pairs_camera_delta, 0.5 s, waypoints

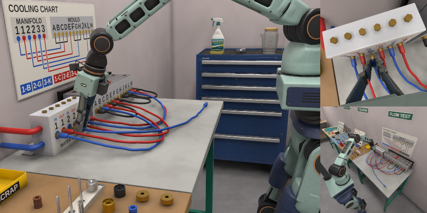R -253 58 999, -30 88 37, 29 -28 91, 16. Base. Camera 398, -3 -96 -28

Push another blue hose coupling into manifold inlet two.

position x=-10 y=-1 z=+4 grip=-16 | base forward=-1 left=+0 turn_left=+0.0
